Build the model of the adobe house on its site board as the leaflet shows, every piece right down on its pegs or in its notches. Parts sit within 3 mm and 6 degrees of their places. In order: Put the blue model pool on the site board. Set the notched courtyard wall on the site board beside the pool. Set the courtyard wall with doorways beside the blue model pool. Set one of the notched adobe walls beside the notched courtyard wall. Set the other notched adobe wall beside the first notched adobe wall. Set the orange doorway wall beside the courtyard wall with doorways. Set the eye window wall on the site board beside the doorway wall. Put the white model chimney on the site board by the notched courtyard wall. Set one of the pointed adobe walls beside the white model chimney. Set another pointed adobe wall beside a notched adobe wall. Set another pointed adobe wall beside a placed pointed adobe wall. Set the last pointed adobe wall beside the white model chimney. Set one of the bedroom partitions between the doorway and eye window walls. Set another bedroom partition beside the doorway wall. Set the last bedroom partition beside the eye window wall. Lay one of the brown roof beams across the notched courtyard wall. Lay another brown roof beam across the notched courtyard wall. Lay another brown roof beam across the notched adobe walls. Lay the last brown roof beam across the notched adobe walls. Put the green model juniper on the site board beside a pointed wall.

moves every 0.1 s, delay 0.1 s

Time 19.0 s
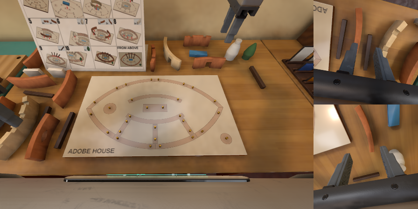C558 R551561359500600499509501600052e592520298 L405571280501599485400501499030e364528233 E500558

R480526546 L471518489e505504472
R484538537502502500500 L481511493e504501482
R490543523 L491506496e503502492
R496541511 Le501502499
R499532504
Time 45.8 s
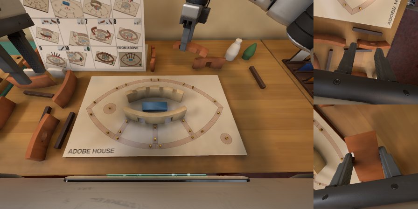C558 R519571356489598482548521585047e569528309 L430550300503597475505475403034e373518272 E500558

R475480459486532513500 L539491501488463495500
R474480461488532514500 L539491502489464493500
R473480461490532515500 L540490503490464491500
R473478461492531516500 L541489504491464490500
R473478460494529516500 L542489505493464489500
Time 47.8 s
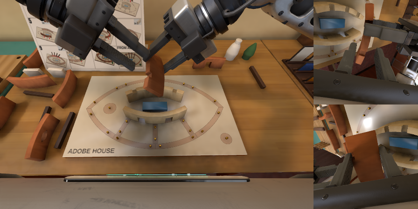C558 R492554313429571500571571501047e597537294 L486546305571571501571429497034e380514281 E500558

L517517500
R500500500 L513513500
L506507500
hold
L500500500
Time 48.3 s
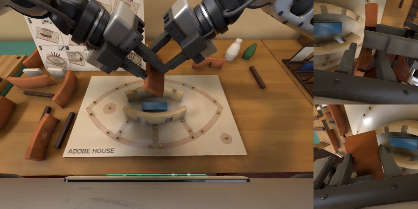C558 R492554313429571500571571501047e597537294 L494554305570571502571430496034e385514288 E500558

L500500500500500500466
hold
hold
hold
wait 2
R500500500500500500515
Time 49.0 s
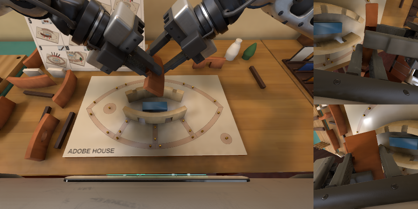C558 R492554313429571500571571501047e597537294 L494554305570571502571430496013e385514288 E500558

hold
hold
hold
R504496500
R512489500
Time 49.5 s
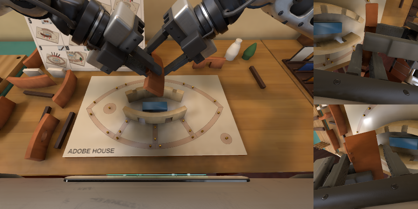C558 R492554313429571499571571501062e597537294 L494554305570571502571430496013e385514288 E500558

R525482499500498499500e517490487
R540480496500495498500e523488479
R549484493500488495500 L502498503
R551492490501478492500 L505494507
R550498488502469489500 L509499515500494503500e515487510
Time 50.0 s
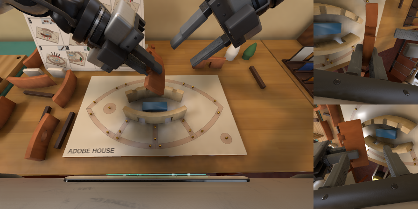C557 R511546311434575491574567511062e606533286 L495553306570571502571430496013e385514288 E500558

R548502488504465488500 L513510523499484509500e527474516
R545504489506464488500 L514518526497476514500
R544505491507463489500 L512520526496471517500
R542505492509463490500e502487499 L510520523494469517500
R542504493511463491500 L509519520492469516500
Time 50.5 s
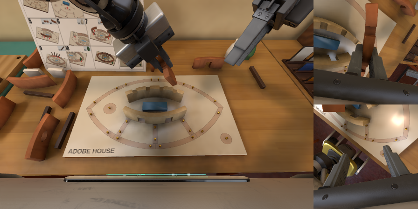C558 R537547305466588466560548564062e607531285 L501560318547586521580448530013e402501297 E500558

R541503494512463492500e510474485 L508517518490469515500
R540504495512463494500e514468477 L508517517488468514500
R541503496513463496500e516476471 L509518516486469512500
R541503496513463498500e517487467 L510520515485470510500
R540503496512464500500 L510521514486472507500
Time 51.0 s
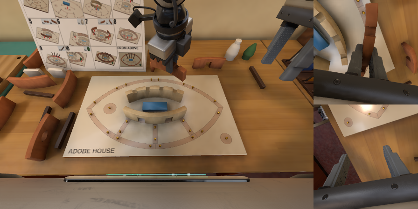C558 R559549302498597477505523597062e613518275 L506571328510598516556482581013e431496304 E500558

R541504496512465502500 L510521512488476505500
R541506496511468503500 L508520509491484503500
R538509495509473503500 L505518505495492501500
R529512496506480502500 L501513502499497500500
R516515498503489502500
